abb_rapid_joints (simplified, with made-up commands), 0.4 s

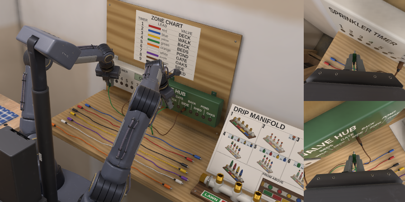R joints -27 30 -2 74 -38 70 56, 574 -125 159, 39 -17 -91, -40 -92 0, 11. L joints -17 24 -4 80 -36 63 46, 575 221 144, 39 17 -91, 40 -92 0, 11. Torso joints 414. Base. Camera -671 -812 1026, 73 46 -52, 57 -82 7
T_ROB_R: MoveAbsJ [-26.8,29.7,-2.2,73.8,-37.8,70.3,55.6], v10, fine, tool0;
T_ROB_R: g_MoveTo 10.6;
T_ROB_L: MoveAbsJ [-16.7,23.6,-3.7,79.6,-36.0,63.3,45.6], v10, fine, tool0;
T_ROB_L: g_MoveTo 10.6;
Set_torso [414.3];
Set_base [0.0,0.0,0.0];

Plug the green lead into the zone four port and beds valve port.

T_ROB_R: MoveAbsJ [-24.8,33.5,2.6,71.8,-35.8,65.0,42.5], v150, fine, tool0;
T_ROB_R: g_MoveTo 0.0;
T_ROB_L: MoveAbsJ [-11.8,25.6,1.1,76.6,-31.4,60.0,27.1], v80, fine, tool0;
T_ROB_L: g_MoveTo 0.0;
Set_base [0.1,0.0,0.0];
